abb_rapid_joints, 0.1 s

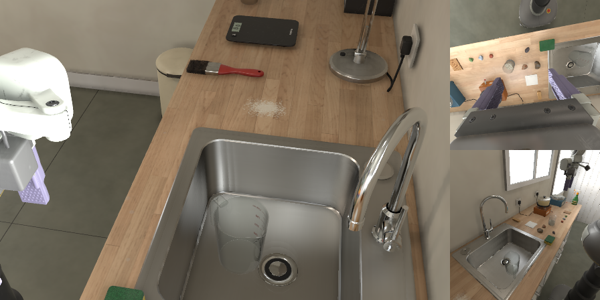R joints 31 18 -3 120 2 42 -37, 366 -226 594, 1 0 -100, -2 100 0, 94. Torso joints 461. Camera 632 -496 980, -14 73 -67, 98 19 0
MoveAbsJ [31.4,18.3,-3.1,119.5,2.1,41.8,-37.1], vmax, fine, tool0;
g_MoveTo 94.0;
Set_torso [460.8];

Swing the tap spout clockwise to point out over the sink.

MoveAbsJ [28.7,20.4,0.9,117.4,4.0,39.3,-38.9], vmax, fine, tool0;
g_MoveTo 89.0;
